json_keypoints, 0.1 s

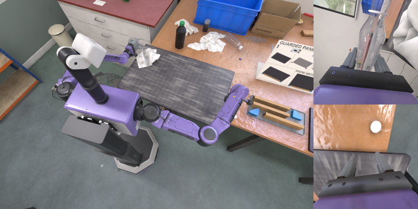R 349 -696 897, 9 -7 -99, -100 -2 -9, 57. L 756 105 928, 96 -29 3, 1 -6 -100, 50. Base. Camera -199 -372 1823, 42 15 -90, 27 -96 -4
{"right": {"points": [338.0, -687.8, 1016.7, 387.5, -695.3, 901.0, 310.7, -696.8, 894.0]}, "left": {"points": [641.8, 139.7, 924.9, 756.9, 102.5, 893.5, 756.1, 106.9, 963.3]}, "base": [0.0, 0.0, 0.000]}

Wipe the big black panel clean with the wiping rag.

{"right": {"points": [362.6, -604.5, 1019.9, 425.2, -607.5, 910.0, 348.6, -626.3, 896.0]}, "left": {"points": [640.9, 139.8, 922.8, 755.4, 101.7, 893.5, 756.0, 108.3, 957.2]}}
